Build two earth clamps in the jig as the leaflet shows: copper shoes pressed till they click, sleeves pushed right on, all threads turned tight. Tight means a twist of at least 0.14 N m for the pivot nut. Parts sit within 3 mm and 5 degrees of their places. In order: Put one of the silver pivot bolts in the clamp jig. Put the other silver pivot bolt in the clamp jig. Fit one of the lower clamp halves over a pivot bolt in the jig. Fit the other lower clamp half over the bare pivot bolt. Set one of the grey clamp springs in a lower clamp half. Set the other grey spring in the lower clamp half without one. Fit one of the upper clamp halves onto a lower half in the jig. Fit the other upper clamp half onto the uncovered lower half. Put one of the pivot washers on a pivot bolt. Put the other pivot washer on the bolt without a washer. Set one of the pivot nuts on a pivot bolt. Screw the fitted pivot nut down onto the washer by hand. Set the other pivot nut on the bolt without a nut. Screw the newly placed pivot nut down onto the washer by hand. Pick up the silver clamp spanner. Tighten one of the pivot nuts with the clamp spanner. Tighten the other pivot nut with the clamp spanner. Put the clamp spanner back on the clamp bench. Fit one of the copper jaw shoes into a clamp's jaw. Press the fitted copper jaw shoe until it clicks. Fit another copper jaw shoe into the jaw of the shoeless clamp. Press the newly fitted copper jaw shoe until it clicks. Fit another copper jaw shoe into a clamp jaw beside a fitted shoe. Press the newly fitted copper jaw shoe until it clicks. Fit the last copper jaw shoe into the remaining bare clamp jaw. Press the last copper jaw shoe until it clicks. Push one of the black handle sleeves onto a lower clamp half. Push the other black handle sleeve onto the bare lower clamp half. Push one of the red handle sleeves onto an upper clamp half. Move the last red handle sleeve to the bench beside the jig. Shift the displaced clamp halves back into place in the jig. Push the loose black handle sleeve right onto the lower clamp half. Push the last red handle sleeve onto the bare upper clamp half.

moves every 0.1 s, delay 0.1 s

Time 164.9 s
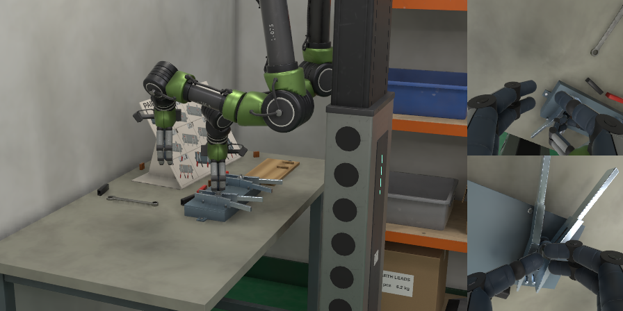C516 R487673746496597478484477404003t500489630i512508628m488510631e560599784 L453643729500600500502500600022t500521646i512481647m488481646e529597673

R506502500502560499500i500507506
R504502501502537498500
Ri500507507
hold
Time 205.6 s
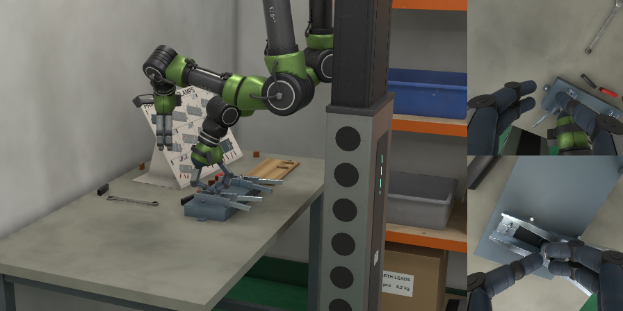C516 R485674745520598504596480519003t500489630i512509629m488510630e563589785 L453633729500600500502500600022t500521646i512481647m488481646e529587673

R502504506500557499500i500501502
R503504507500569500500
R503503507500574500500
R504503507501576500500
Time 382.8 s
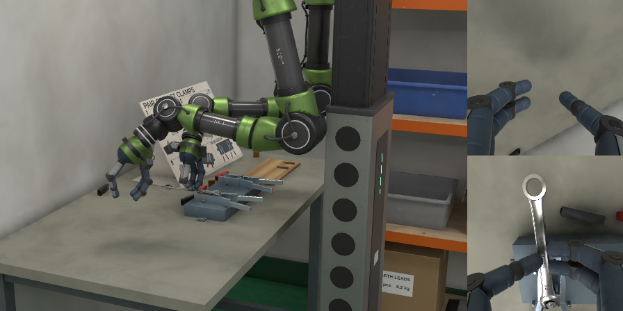C516 R469674753500600495544504590004t500489629i512510631m488510631e561614783 L428658699475597505413480454034t500526646i512475647m488475647e537609671

R505499509500515500500
R504499505500509500500
hold
R501499501501502500500i500482489m500481486
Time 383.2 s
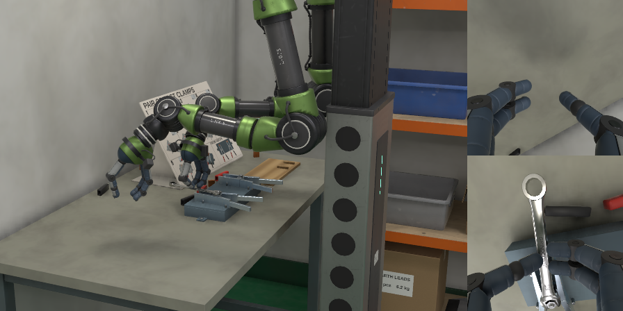C516 R470674755500600495553504585004t500489629i512510631m488510631e565613783 L429658699475597505413480454034t500526646i512475647m488475647e537609671

hold
R501499500
hold
R502499501499502500500
R503499503499506500500
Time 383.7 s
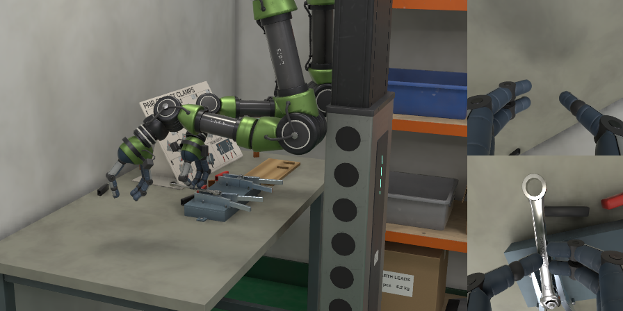C516 R470674755499600496553503584004t500489629i512510631m488510631e565613783 L429658699475597505413480454034t500526646i512475647m488475647e537609671

R505500506500512500500
R508500509500518500500
R509499510500520500500
R509499509500518500500
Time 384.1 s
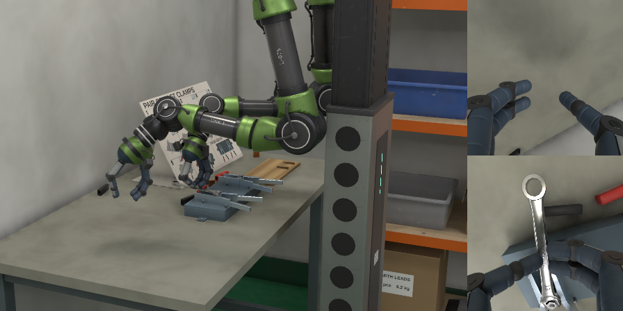C516 R472674758499600496565504576004t500489629i512510631m488510631e570613784 L428658699475597505413480454034t500526646i512475647m488475647e537609671

R506499506500512500500
R504499503500507500500
hold
hold
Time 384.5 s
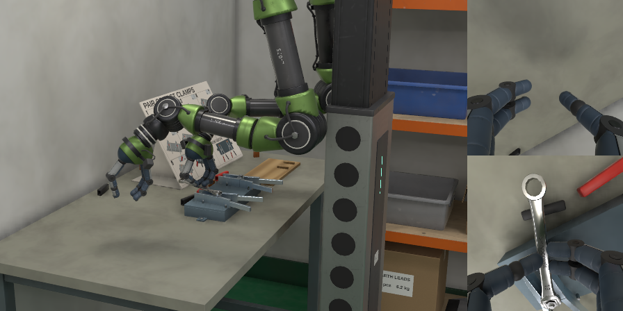C516 R473674760498600496574504567004t500489629i512510631m488510631e573612784 L429658699475597505413480454034t500526646i512475647m488475647e537609671

hold
R502499501500504500500
R505499503500508500500
R509499506500515500500
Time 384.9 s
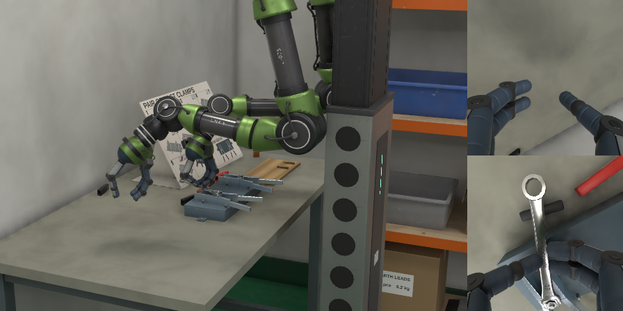C516 R474674760498600496578504563004t500489629i512510631m488510631e574612784 L429658699475597505413480454034t500526646i512475647m488475647e537609671

R512499507500520500500
R512499507500520500500
R509499505500516500500
R506499502
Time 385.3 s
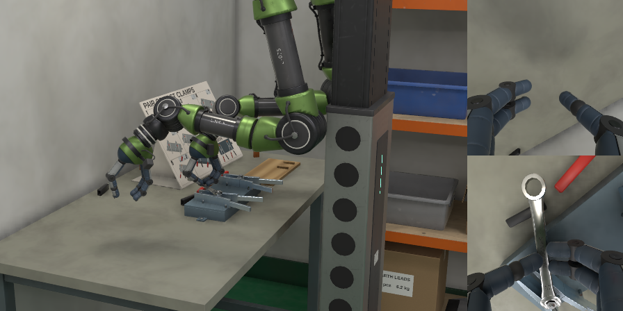C516 R477674763498600497588504547004t500489629i512510631m488510631e579611786 L429658699475597505413480454034t500526646i512475647m488475647e537609671

hold
hold
hold
R500500499499500500500
R499500499500498500500
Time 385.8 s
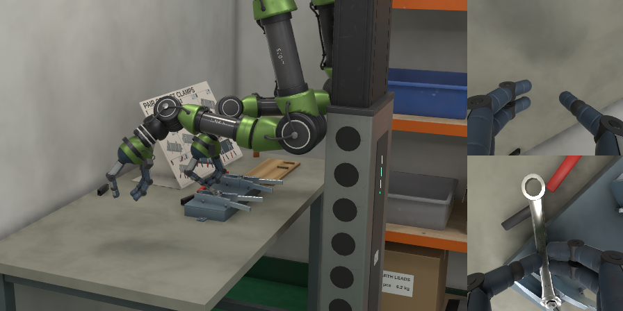C516 R478674763497600497590504544004t500489629i512510631m488510631e580611786 L429658699475597505413480454034t500526646i512475647m488475647e537609671

R499500498500497500500
R498499498500497500500
R498499499
R498499501
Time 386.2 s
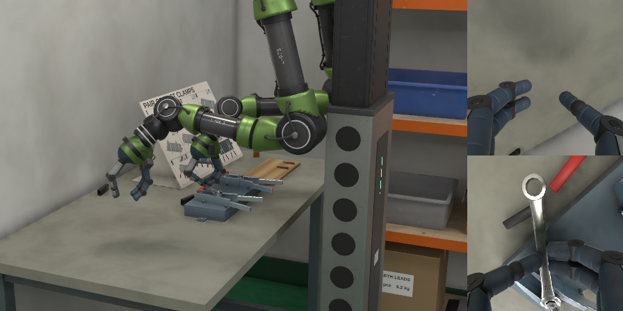C516 R477674762498600497588504548004t500489629i512510631m488510631e579611785 L429658699475597505413480454034t500526646i512475647m488475647e537609671

R497499502
R496499504
R495499505
R494499506
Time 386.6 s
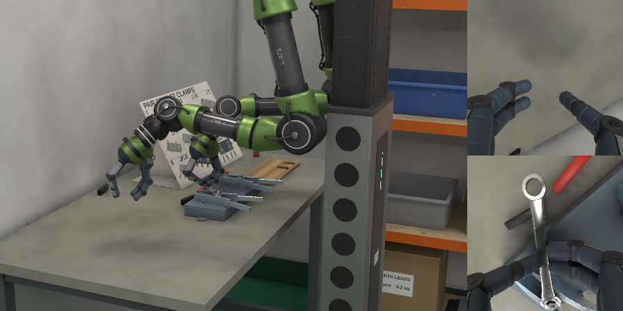C516 R476674763498600496588504548004t500489629i512510631m488510631e578611785 L429658699475597505413480454034t500526646i512475647m488475647e537609671

R494498506
R495498505
R496497504
R498495502
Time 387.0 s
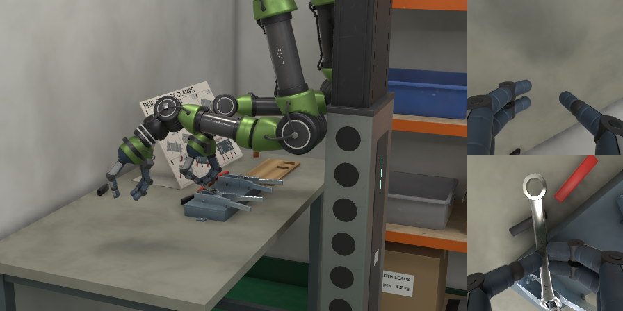C516 R474674765498600496588504548004t500489629i512510631m488510631e577612784 L429658699475597505413480454034t500526646i512475647m488475647e537609671

R498488499500496500500
R497482495500491500500
R493481488501482499500
R490484482501475498500
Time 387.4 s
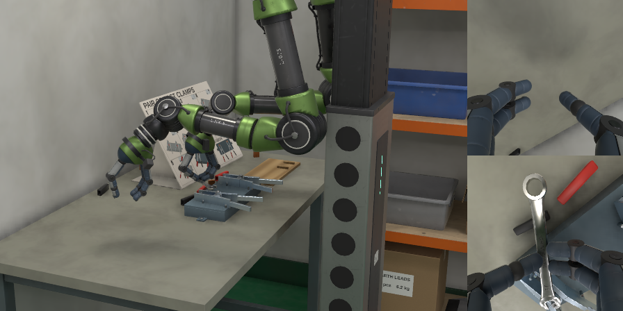C516 R473669764498600497583503555004t500489629i512510631m488510631e574612784 L429658699475597505413480454034t500526646i512475647m488475647e537609671

R488489477501470498500
R487493476500468498500
R487497475500467498500
R488499475500466498500
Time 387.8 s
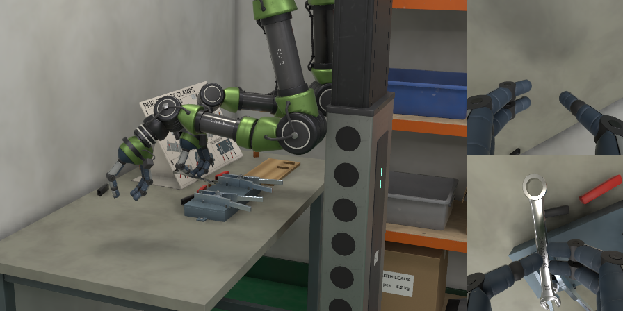C516 R469666757501600498562501579004t500489629i512510631m488510631e563613783 L428658699475597505413480454034t500526646i512475647m488475647e537609671

R489501475500466499500
R489502475500467500500
R489506476500469501500
R490510477500471501500
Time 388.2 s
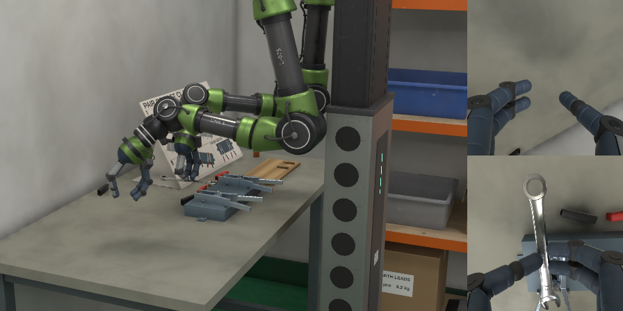C516 R464667749503600499526500596004t500489629i512510631m488510631e551613781 L428658699475597505413480454034t500526646i512475647m488475647e537609671

R493514483500478500500
R496515489499486499500
R499511495499493499500
hold
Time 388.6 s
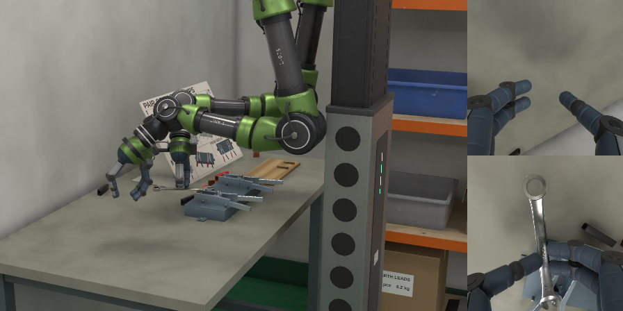C516 R462672743503600500502500600004t500489629i512510631m488510631e544613779 L428658699475597505413480454034t500526646i512475647m488475647e537609671

R501501500
hold
R501500500500500501500
hold
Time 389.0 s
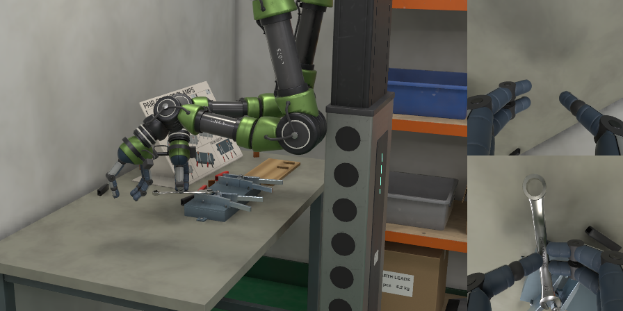C516 R462673743503600499500501600004t500489629i512510631m488510631e544613779 L428658699475597505413480454034t500526646i512475647m488475647e538609671

R501499500
R502499500
R504500500500499501500
R505501499499498501500
R506502499499497502500
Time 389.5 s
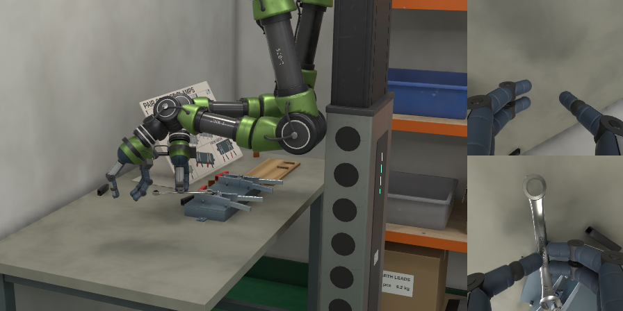C516 R462673743502600500500500600004t500489629i512510631m488510631e545613779 L428658699475597505413480454034t500526646i512475647m488475647e537609671

R506502500499497502500
R506501501t500521483i500482488m500481485
R506500501
R507499502
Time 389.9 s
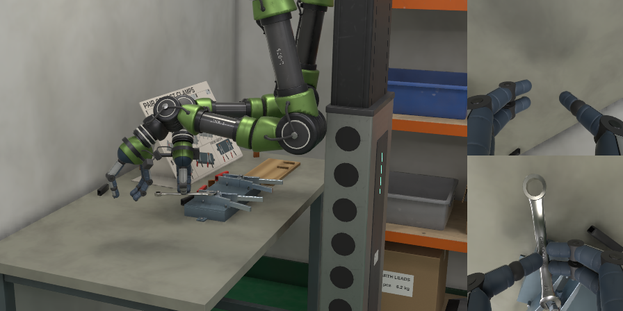C516 R464674743500600499497501600004t500489629i512510631m488510631e547613780 L428658699475597505413480454034t500526646i512475647m488475647e537609671

R508499502
R508499502
R507499502
R506500502
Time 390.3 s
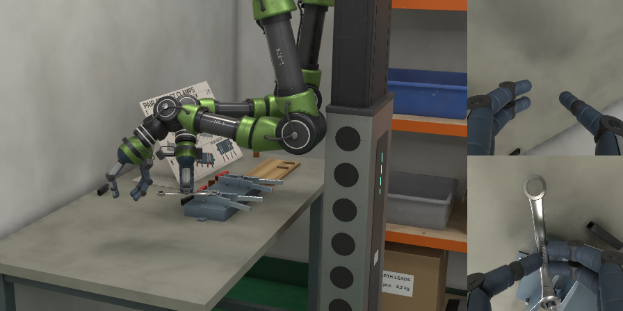C516 R466674744500600499497501600004t500489629i512510631m488510631e549613780 L428658699475597505413480454034t500526646i512475647m488475647e537609671

hold
R503500501
hold
hold
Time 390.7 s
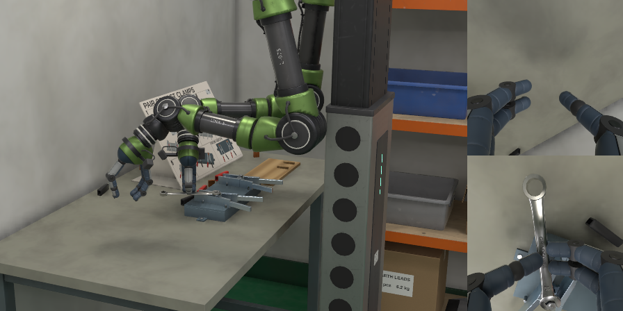C516 R467674744500600499497501600004t500489629i512510631m488510631e550613781 L428658699475597505413480454034t500526646i512475647m488475647e537609671

hold
R501499502500504500500
R501499506500508500500
R501499511500515500500
R502499514500520500500
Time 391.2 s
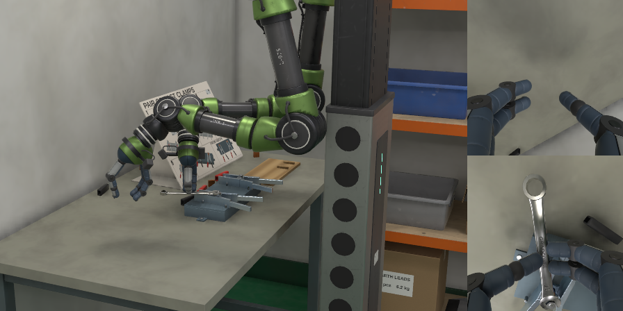C516 R467674746500600498508502600004t500489629i512510631m488510631e552613781 L428658699475597505413480454034t500526646i512475647m488475647e537609671

R503499513500520500500
R503499511500516500500
hold
R502499503500505500500
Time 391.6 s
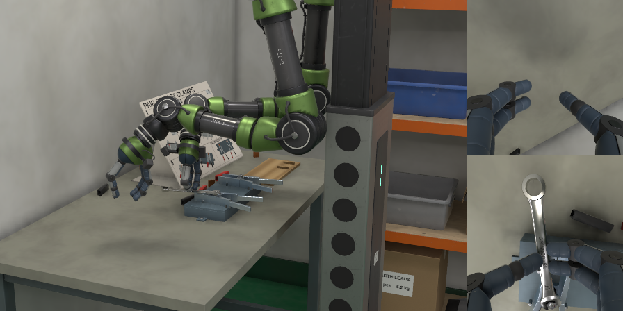C516 R467674749500600498524502597004t500489629i512510631m488510631e556614782 L428658699475597505413480454034t500526646i512475647m488475647e537609671

hold
hold
hold
R502499503500504500500
R503499506500509500500
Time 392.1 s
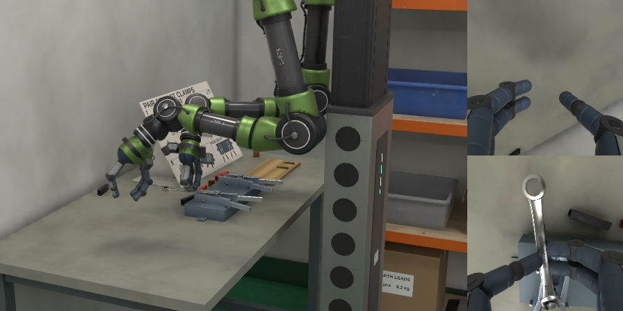C516 R468674750500600498527502596004t500489629i512510631m488510631e557614782 L428658699475597505413480454034t500526646i512475647m488475647e537609671

R505499511500516500500
R506499513500521500500
R507499513500520500500
R506499510500516500500
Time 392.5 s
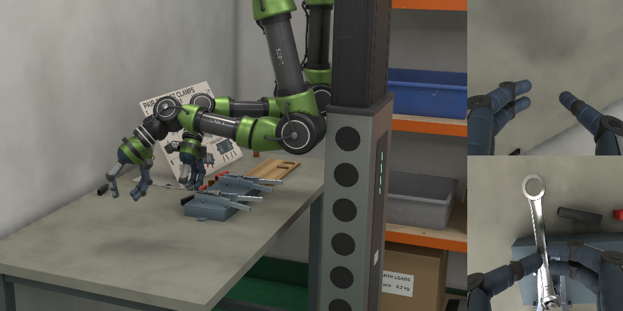C516 R469674753500600498544502590004t500489629i512510631m488510631e562614783 L428658699475597505413480454034t500526646i512475647m488475647e537609671

R504499506500510500500
R503499503
hold
hold
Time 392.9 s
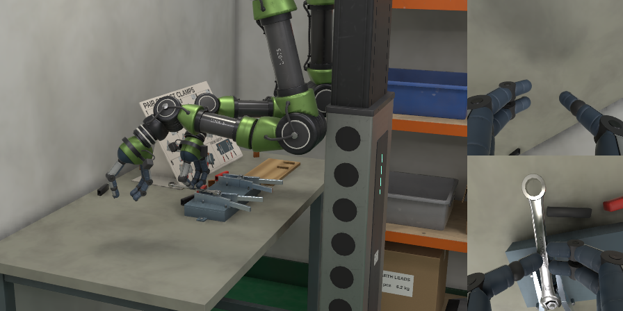C516 R469674755500600498551502586004t500489629i512510631m488510631e564613783 L428658699475597505413480454034t500526646i512475647m488475647e537609671

R503499502500505500500
R505499505500509500500
R508499509500516500500
R510499511501521500500
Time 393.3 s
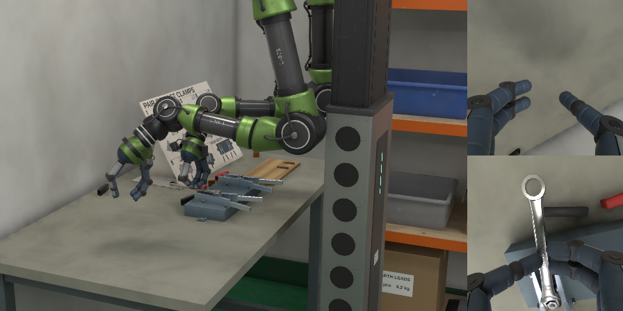C516 R470674756500600498558502582004t500489629i512510631m488510631e566613783 L428658699475597505413480454034t500526646i512475647m488475647e537609671

R510499511500521500500
R509499508500517500500
R506499505500511500500
R504499502
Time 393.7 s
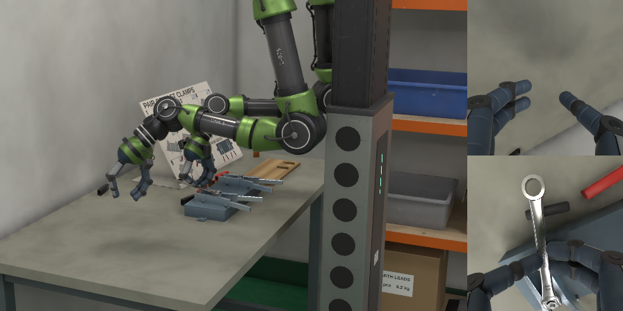C516 R473674759499600498573502568004t500489629i512510631m488510631e571613784 L429658699475597505413480454034t500526646i512475647m488475647e537609671

hold
hold
hold
R504499501500505500500
R506499503500509500500
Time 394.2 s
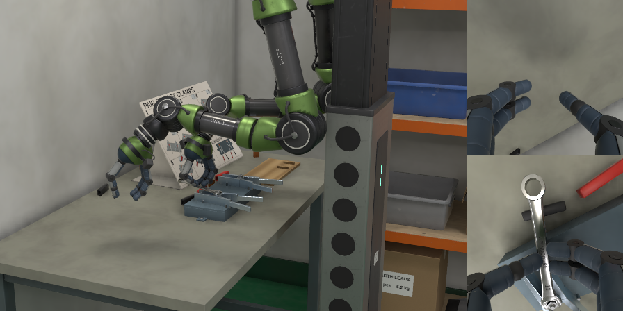C516 R473674759499600498574502568004t500489629i512510631m488510631e572612784 L428658699475597505413480454034t500526646i512475647m488475647e537609671

R510499506500516500500
R513499508500521500500
R514499507500521500500
R511499505500517500500
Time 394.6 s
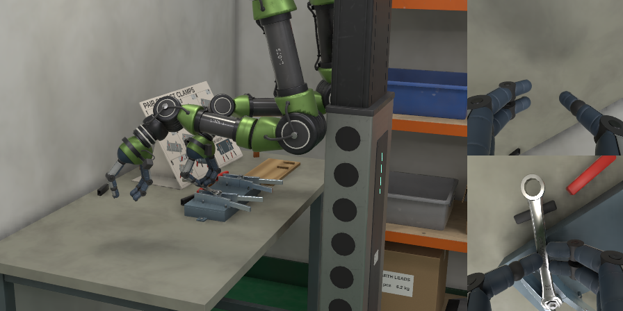C516 R476674762498600498586502552004t500489629i512510631m488510631e577611785 L428658699475597505413480454034t500526646i512475647m488475647e537609671

R508499503500511500500
hold
hold
hold
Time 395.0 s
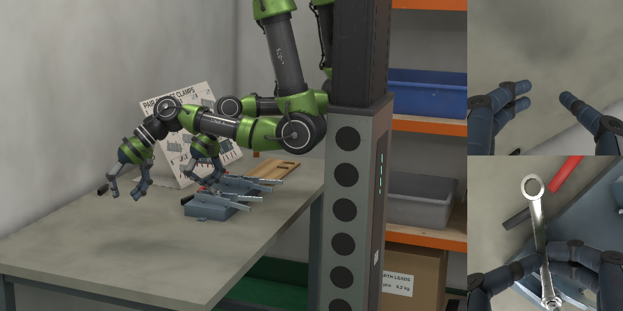C516 R478674763498600498590502544004t500489629i512510631m488510631e579611786 L428658699475597505413480454034t500526646i512475647m488475647e537609671

hold
R501499498500499500500
R500499498500497500500
R499499497500496500500
R499499497500497500500
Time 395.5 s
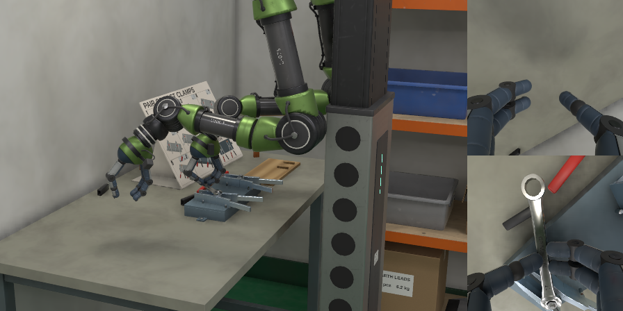C516 R477674763498600498588502547004t500489629i512510631m488510631e579611786 L428658699475597505413480454034t500526646i512475647m488475647e537609671

R498499498500498500500
R498499500
R497499502
R496499503
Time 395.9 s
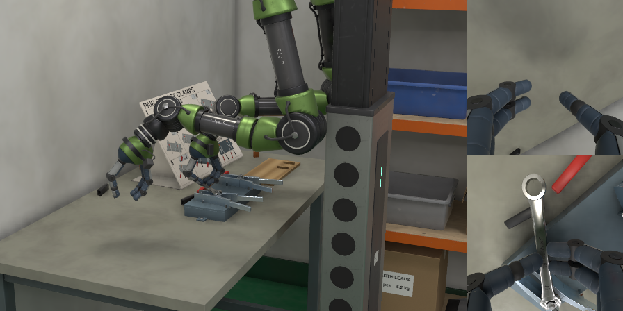C516 R477674762498600498587502549004t500489629i512510631m488510631e578611785 L429658699475597505413480454034t500526646i512475647m488475647e537609671

R495499505
R494499506
R494498506
R495498505
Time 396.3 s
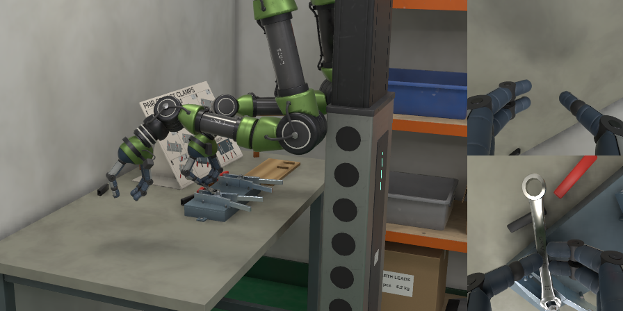C516 R475674764498600498587502549004t500489629i512510631m488510631e576612785 L429658699475597505413480454034t500526646i512475647m488475647e538609671

R496496503
R498494503
R498487502500498500500
R499479503500496500500
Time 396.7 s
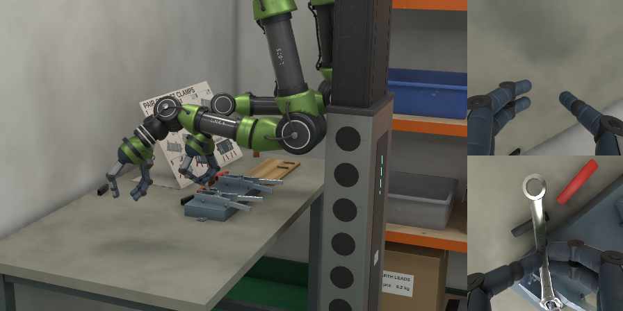C516 R473673765498600498587502549004t500489629i512510631m488510631e575612784 L429658699475597505413480454034t500526646i512475647m488475647e537609671

R497469506501488501500
R495466510502481502500
R492473514502474503500
R491484515502469504500
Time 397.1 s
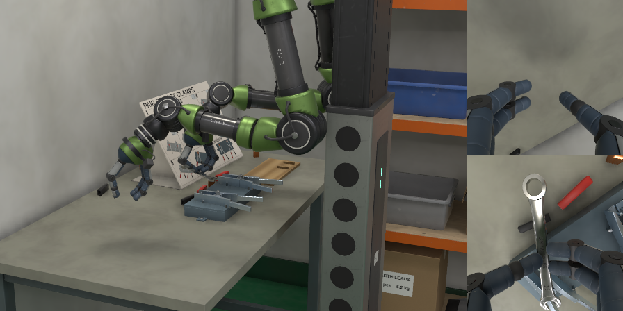C516 R472663768497600499579503562004t500489629i512510631m488510631e573612783 L429658699475597505413480454034t500526646i512475647m488475647e537609671

R490493516502467504500
R490498517503466504500
R490499518503466504500
R491500518503466503500
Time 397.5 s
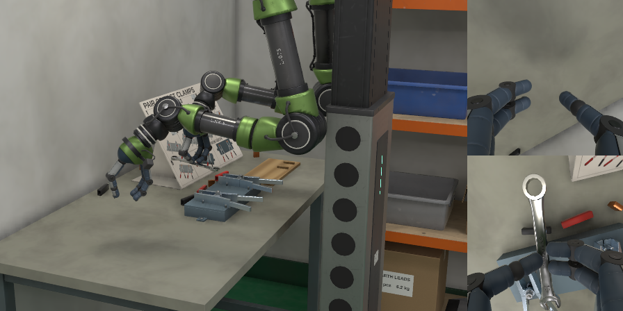C516 R469661774492600500550503587004t500489629i512510631m488510631e566613781 L429658699475597505413480454034t500526646i512475647m488475647e537609671

R490499517503466503500
R491500517504466503500
R491500517505466504500
R491499516505468504500
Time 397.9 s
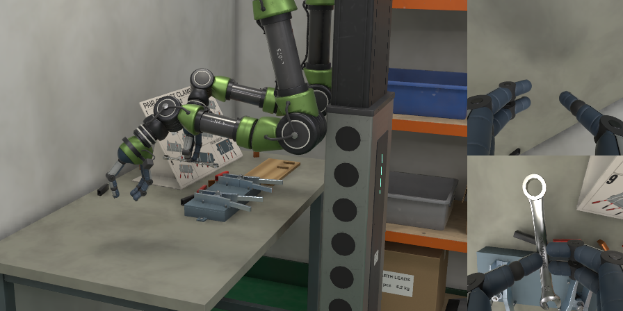C516 R465661780488599501511501599004t500489629i512510631m488510631e557614782 L428658699475597505413480454034t500526646i512475647m488475647e537609671

R493499513504474503500
R495499509503482501500
R498499505502490500500
hold
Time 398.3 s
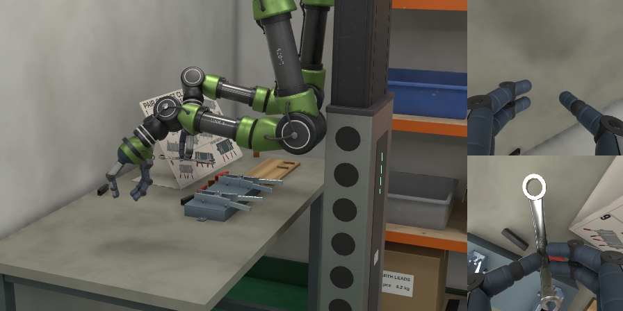C516 R463661784485599501482496598004t500489629i512510631m488510631e552613783 L428658699475597505413480454034t500526646i512475647m488475647e538609671

hold
hold
B499500500
B490500500
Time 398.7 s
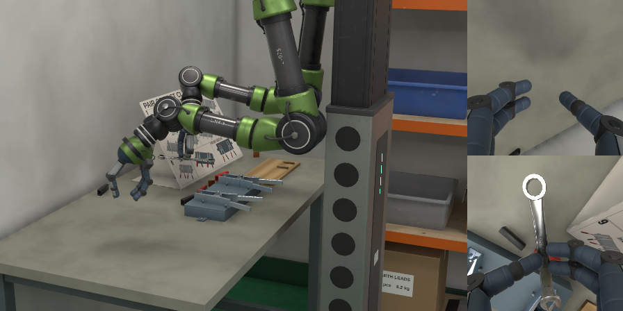C516 R462661784485599501480496598004t500489629i512510631m488510631e551613783 L429658699475597505413480454034t500526646i512475647m488475647e538609671

B475500499
B461500498
B456500498
B461500499
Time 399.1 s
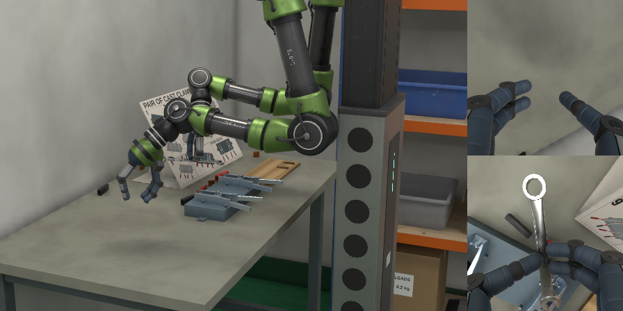C516 R476660779485599501481496598004t500489629i512510631m488510631e565613777 L441658694475597505413480455034t500526646i512475647m488475647e551609665

B475500500
hold
hold
hold
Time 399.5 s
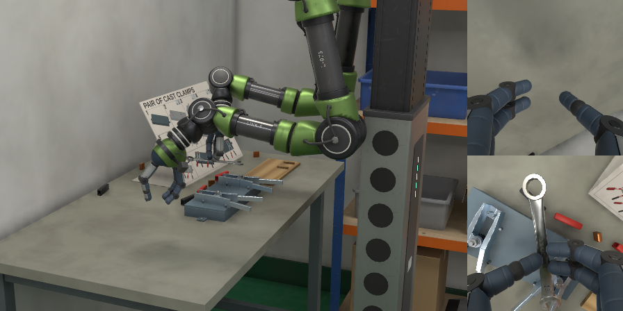C516 R481661776485599501481496598004t500489629i512510631m488510631e570613775 L447658691475597505413480455034t500526646i512475647m488475647e556610662

R499501501t500521484i500482487m500481486
R506498498500499501500
hold
hold
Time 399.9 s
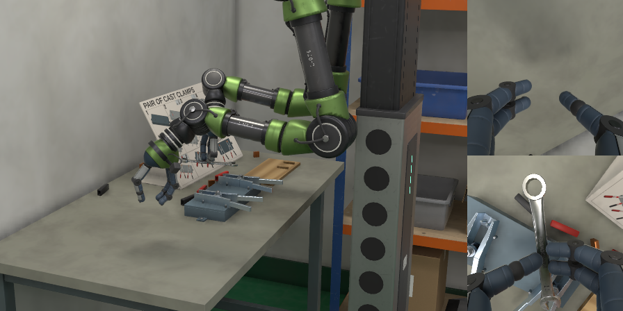C516 R482660776484599501480496598004t500489629i512510631m488510631e570613775 L447657691474597505413480455034t500526646i512475647m488475647e556609662

hold
hold
R498500501
hold
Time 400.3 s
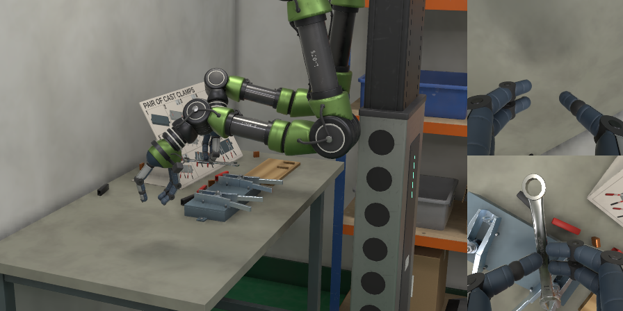C516 R481661776485599501480496598004t500489629i512509631m488510631e570613775 L446658691475597505413480455034t500526646i512475647m488475647e556609662

hold
R502504499500500498500
R501511500500500495500
R498522501500500490500
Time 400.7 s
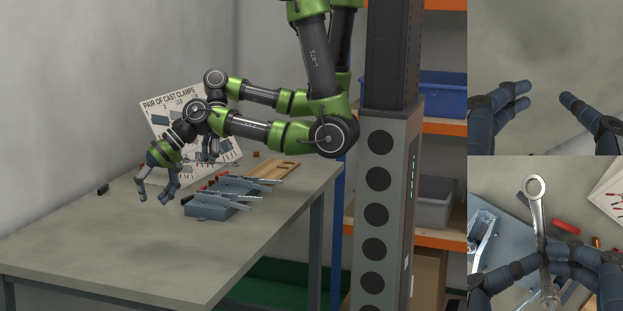C516 R481662776487599501480496598004t500489629i512509631m488510631e569613775 L447658691475597505413480455034t500526646i512475647m488475647e556609662

R497529502500500487500
R497528501500500488500
R499522501500500492500
R501512500
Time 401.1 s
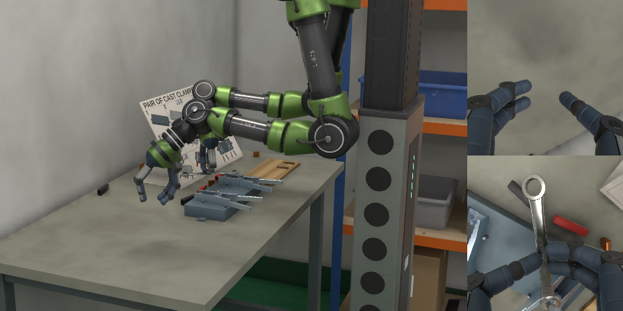C516 R480672777501600501480500598004t500489629i512509631m488510631e561612777 L447658691475597505413480455034t500526646i512475647m488475647e556609662

hold
hold
hold
hold
